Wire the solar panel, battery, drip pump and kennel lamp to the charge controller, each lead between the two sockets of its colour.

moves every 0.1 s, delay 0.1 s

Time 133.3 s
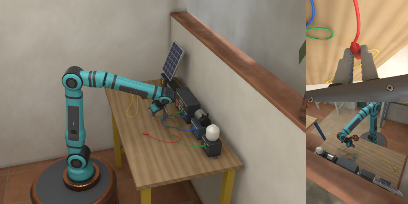C531 R497783693466584543421499439013

R514489524500526499500
R514490524501525499500
R515491523501525499500
R514492523501525499500
R514492523500526499500
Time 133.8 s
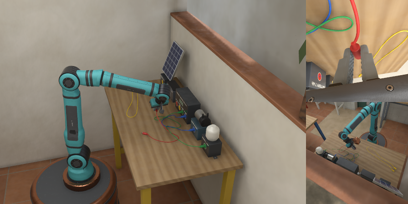C531 R503780703484584552405500470013

R514494523500526500500
R514494523500526500500
R515495522500525499500
R515495521500525499500
R514496521500525499500
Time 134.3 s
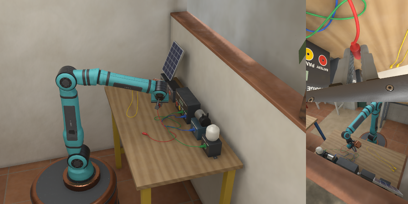C531 R509778712502584554400499505013

R514498522500526499500
R514499521500526499500
R514500521500526499500
R514500520500525499500
R514501520500525499500
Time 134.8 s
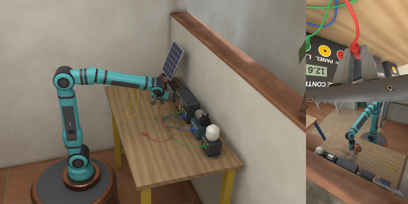C531 R515778719519584550407499537013

R514501520500525499500
R514502520500525499500
R514503520500525499500
R513503520500525499500
R513503520500526499500
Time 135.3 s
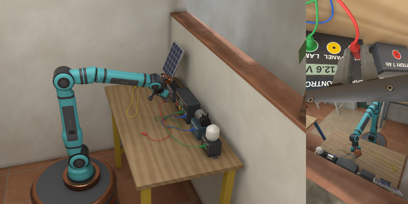C531 R521780728537584539428500569013

R513503519500526499500
R513503519501526499500
R513503519501525499500
R512502518500524499500
R510502514500520499500
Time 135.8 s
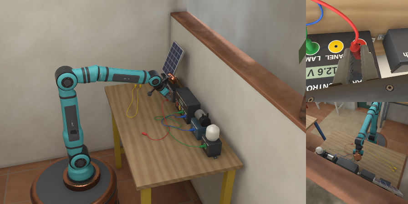C531 R527782736549584524456500590013

R507500511500515499500
hold
R501499502500504500500
hold
hold
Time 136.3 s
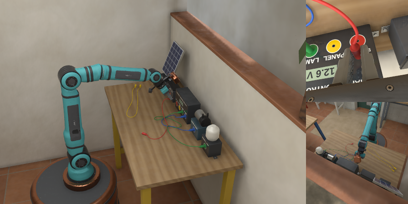C531 R529782739553584515472500596013

hold
R499498500
R500503500
R501511501500501501500
R503523501500501502500
R506534502500501503500
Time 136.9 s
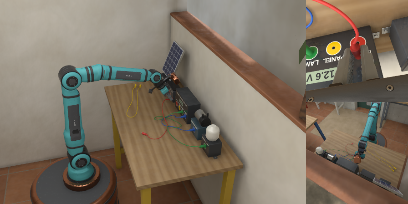C531 R530786740552584515473500596013

R509533502
R513523503
R515510504
R514502504
R514499504
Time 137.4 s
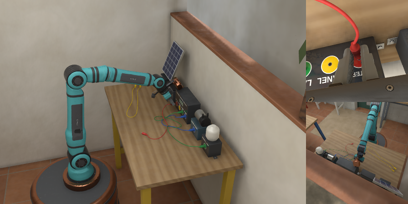C531 R535795741550585514473500596013

R513499504
R513499504
hold
hold
hold
R504498502
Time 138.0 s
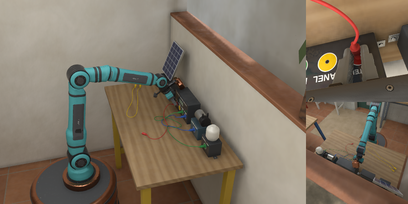C531 R537795742549586514473500596013

R501498501
R499498501
R497498500
hold
hold
R498498500500500500500
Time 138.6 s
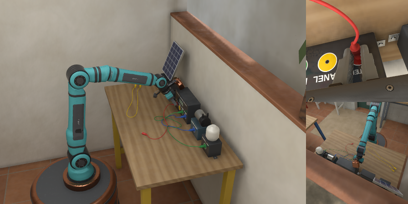C531 R537795742550585514473500596013

hold
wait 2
R498498500500500500518
hold
R498498500
hold
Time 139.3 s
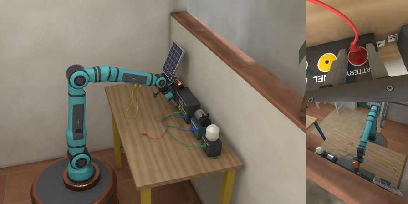C531 R536795742550585514473500596031

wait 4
R499498499
hold
hold
R495490497500499500500
R491482495500498500500
R483470490500494500500
R478465484500489500500
R478469480500483501500
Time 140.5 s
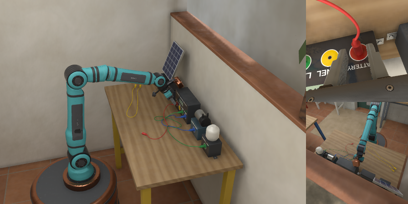C531 R533790740549586515470500595031

R481478477500478501500
R485488477500476501500
R487493476500475501500
R487494476500475501500
R487493476500474500500
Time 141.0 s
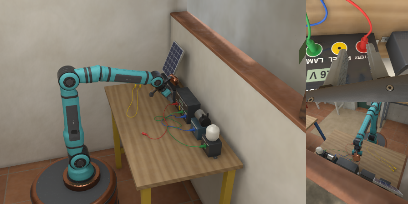C531 R527783731542586529443500582031

R486493476500474500500
R486493476499474500500
R486494475499475501500
R486495475499475501500
R486496475499475501500
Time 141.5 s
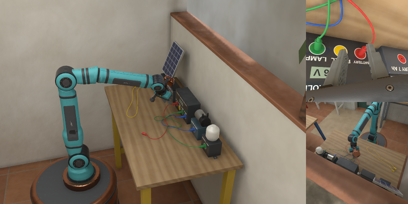C531 R522781722530586540420500560031

R486496475499474501500
R486497475499474501500
R486498474499475501500
R485499474500475500500
R485499474499475500500
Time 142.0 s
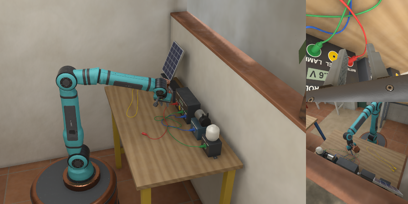C531 R517780712514587547404500528031

R485500474499475500500
R485501474499475501500
R485502473499475501500
R485503473499474500500
R485504473499474500500
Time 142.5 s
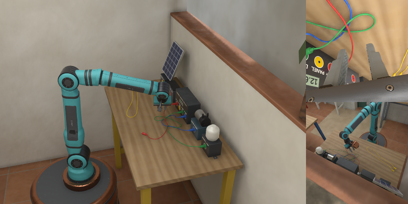C531 R511781700495588548400500490031

R486505473499475500500
R486506473499475500500
R486507472498475500500
R486508472498475500500
R486508472498475500500
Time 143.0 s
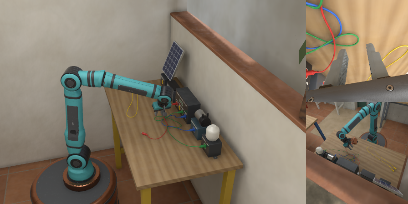C531 R505784689480588543410501456031

R486508472499475500500
R486509472499474500500
R486509472499474500500
R486510472499475500500
R486509472499475499500
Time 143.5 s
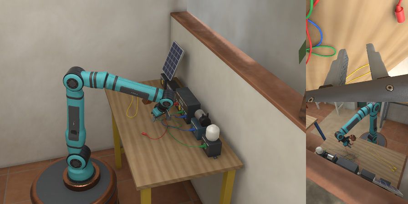C531 R501788679468589533428501430031

R487509472499475499500
R488509472499475499500
R488508473499476500500
R490507478499481500500
R492505484499485500500
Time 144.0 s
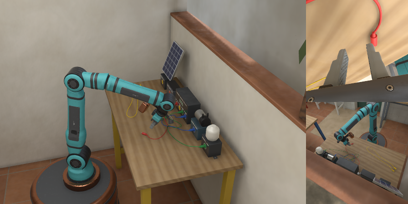C531 R496792666459589519459501409031

R495502490
hold
hold
hold
hold
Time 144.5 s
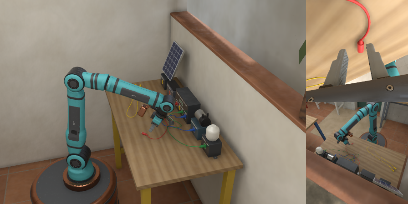C531 R494793663458589514469500405031

hold
hold
R498499502
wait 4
R496500501500502500500
R491503502501504502500
R484507504502508504500
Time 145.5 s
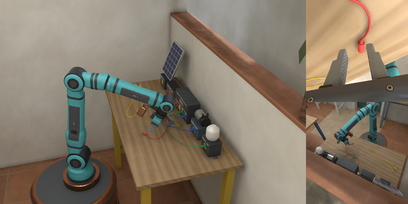C531 R494794663458589515468500405031

R478511506503511507500
R474515507504513509500
R474517508505513510500
R479519506504509508500
R487518504503506506500
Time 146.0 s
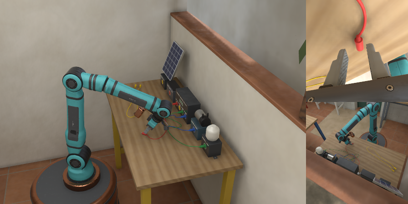C531 R485800666452584526454500411031

R493513502
hold
hold
R498499501500500500469
hold
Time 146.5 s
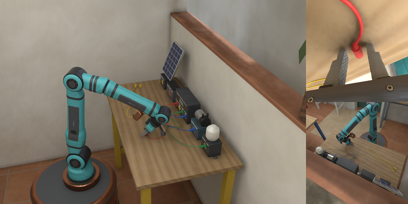C531 R483804666449581529450500413031

hold
hold
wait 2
R500489501499500499500
R500478502499501498500
R502463510499505498500
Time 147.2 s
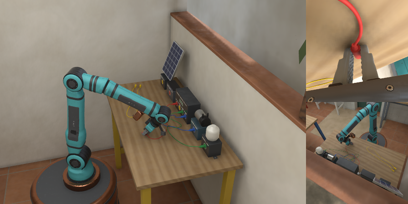C531 R483803666450582529450500413014

R503454519500510500500
R507457531501517501500
R509467539502521501500
R511477544502525501500
R511483546502526500500
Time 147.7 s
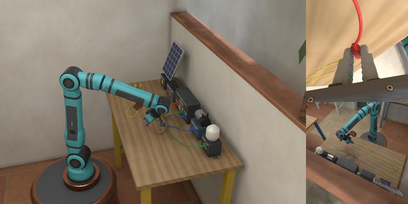C531 R486789676456582537435500424014

R512485547501527500500
R512486547501527500500
R513487547501527500500
R513488547501527499500
R513488547501527499500
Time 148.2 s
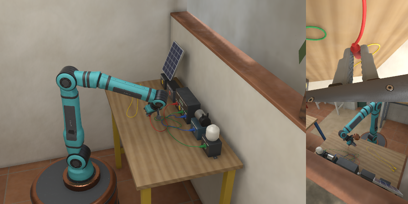C531 R491783694471581551412500452014

R513488546501527499500
R513490546501527499500
R514491545501526499500
R514492545501527499500
R514493545501527499500
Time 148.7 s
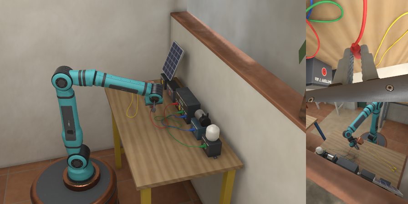C531 R496780713492581558401500486014

R514494545501527499500
R513494544501527499500
R513496543501527499500
R513497543501527500500
R514499543500526499500
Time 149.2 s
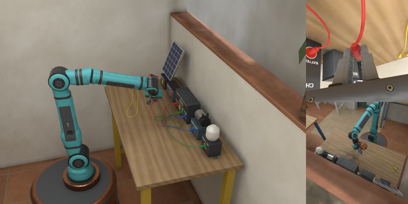C531 R502778729511581557402500519014

R514499543500526499500
R514500543500526499500
R513501542501527499500
R513503542501527499500
R513504542501527499500
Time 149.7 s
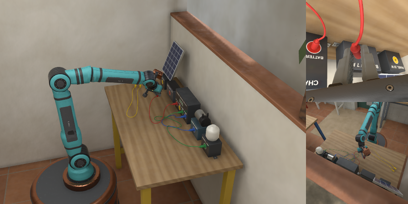C531 R508778747533581548417500556014

R513504542501526499500
R512504542500526499500
R512503541500526499500
R512503541500526499500
R511503540501526499500
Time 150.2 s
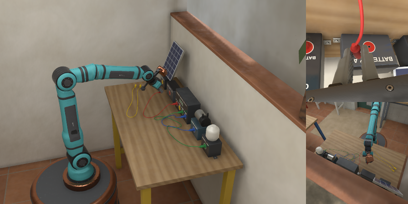C531 R513781764548581533443501582014

R510504538501525499500
R509502532501521499500
R507502524501516499500
R504499514501510499500
hold
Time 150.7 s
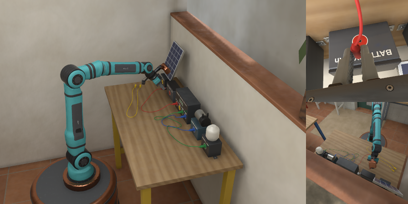C531 R517783777556581518469500595014

hold
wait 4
R500499498
R500499497
hold
hold
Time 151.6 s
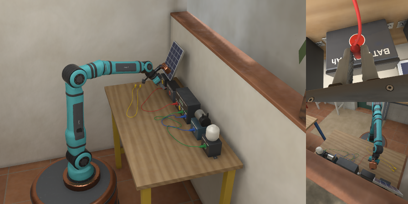C531 R517783778557580517472500596014

hold
hold
R501506500499500501500
R502516500
R505528501
R508534502
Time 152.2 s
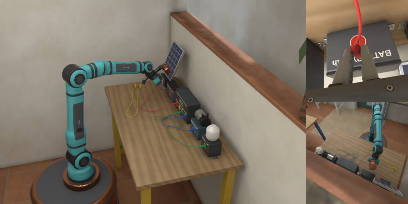C531 R518785778557581516472500596014

R511527502
R514515503
R515505503
R515500503
R513499503
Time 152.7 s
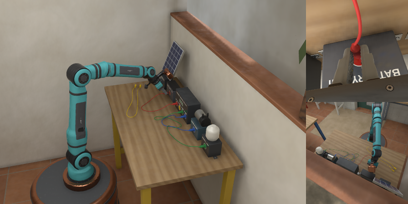C531 R523795779556581516472501596014

R512498503
R511498503
hold
R506498502501500498500
hold
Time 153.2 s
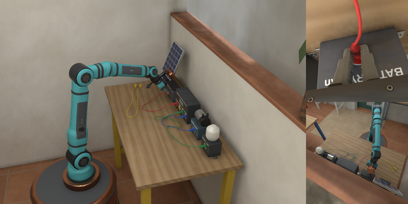C531 R525795780555582515472501596014

hold
hold
R504498501
R502498500
R500498500
R498497499
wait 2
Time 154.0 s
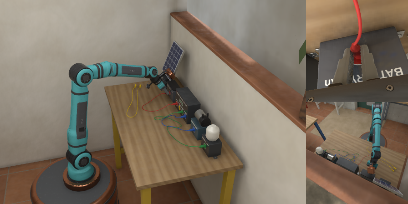C531 R525795780556581516472500596014

hold
R498497499500500500518
hold
hold
hold
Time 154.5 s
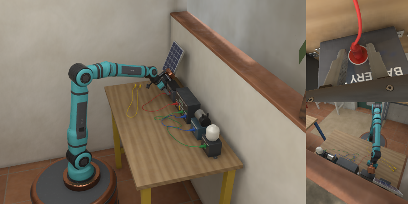C531 R525794780556581516472500596032

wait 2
R496491498
R490483498501499499500
R480471501501495499500
R470465506501490499500
R465469513501484498500
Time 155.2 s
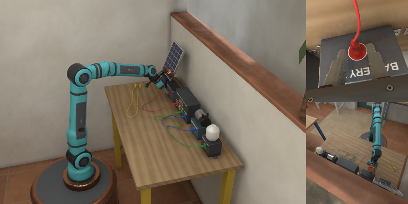C531 R522791780557581517471500596032

R464479520501480498500
R465489524501477497500
R466494527502476497500
R466495526502476497500
R466497526503476498500
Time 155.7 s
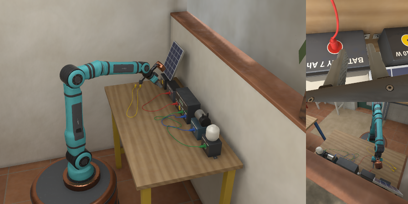C531 R507783789552578534444501583032

R466499526503476498500
R465501527503475498500
R465503526503475498500
R465506526503475498500
R465509526503476499500
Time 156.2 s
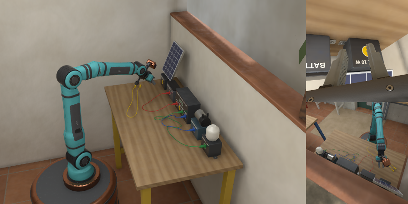C531 R495783798541576550422501563032

R465510526503476499500
R464512526503475499500
R464514525503475499500
R465514524504476500500
R467513523504477500500
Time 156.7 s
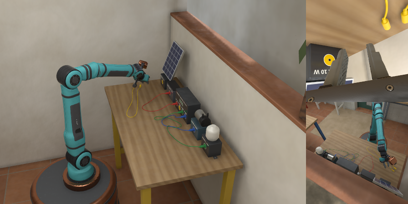C531 R481788809524573564406501533032

R472510519503481500500
R479507514502486500500
R487504508
R493501503501496501500
hold
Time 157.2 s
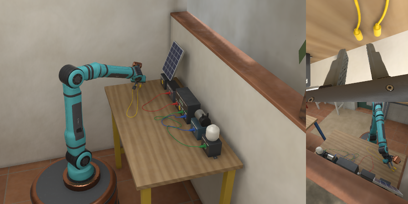C531 R471793817507571570400501510032

hold
hold
hold
R501503505500499500500
R502508512
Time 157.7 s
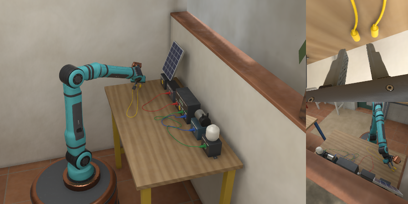C531 R470793817506571571400500508032

R503517522
R503523527500498500500
R502525523
R501522515
R500514506
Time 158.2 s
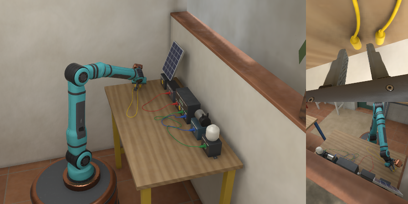C531 R471801825505571570400500506032

hold
hold
R500499499500500500469
hold
hold
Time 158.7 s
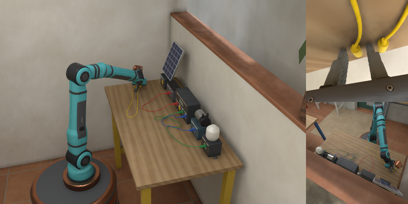C531 R472804826504571571400500506019

hold
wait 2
R500489499
R501479497500501500500
R506464489500504500500
R512454479500507500500
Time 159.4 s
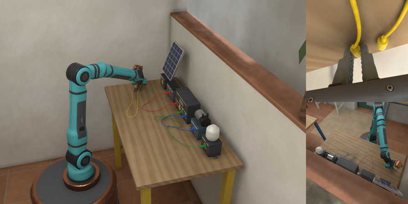C531 R472801826505571570400500507014

R521454464500512500500
R528461452500516500500
R534470444500520499500
R536476439500522499500
R538480437500523499500
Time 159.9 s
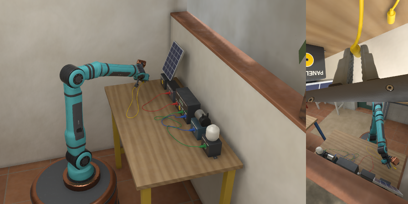C531 R480787813515571569403500522014

R538482436500523500500
R539485435500523500500
R538487435500523500500
R538491434499523499500
R538493433499523499500
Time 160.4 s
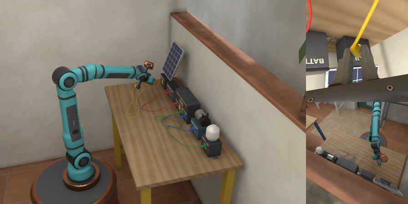C531 R497780785537571560416499554014

R539497433499523499500
R539499433500523499500
R539502433500524499500
R538505432499524500500
R537508433499524500500
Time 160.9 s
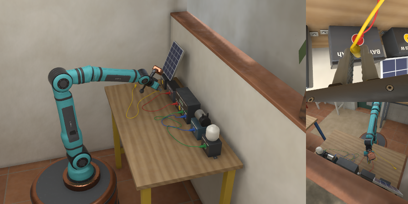C531 R513779759555570546436499577014

R537510433499523500500
R536510434499522500500
R534510437499521499500
R528508447499518499500
R521506460499514499500
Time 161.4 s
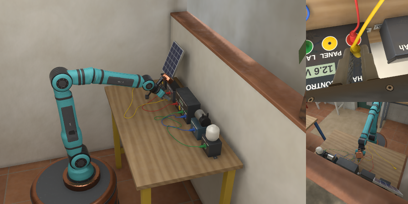C531 R527783733565571527462499593014

R512502476
R506500488500505500500
R502499496500502500500
R500499499
hold
